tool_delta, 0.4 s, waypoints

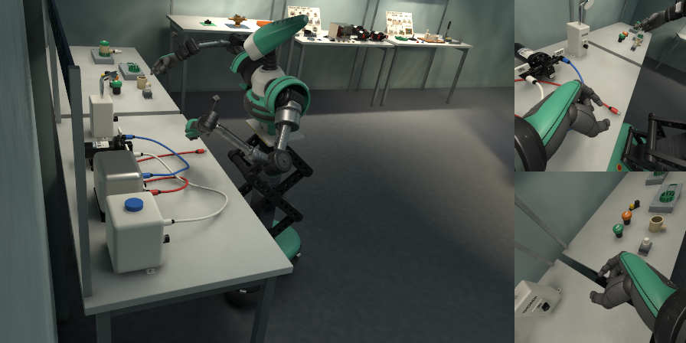R -413 695 2186, -44 61 -65, -67 26 70, 21, tips 15 22 125, 15 72 125, 6 44 74, -10 40 66, -22 39 59. L -125 766 1700, 30 68 67, 93 -7 -35, 18, tips 15 -24 124, 15 -70 126, 6 -44 75, -10 -40 66, -21 -39 60. Base. Camera 918, 6 47 88, 99 -13 0

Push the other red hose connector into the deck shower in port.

R500498500500500500501t500500500i500500501m500500500r500500499l500500500 L499501500500500500501t500500501i500500500m500500500r500499500l500500501 B505436499
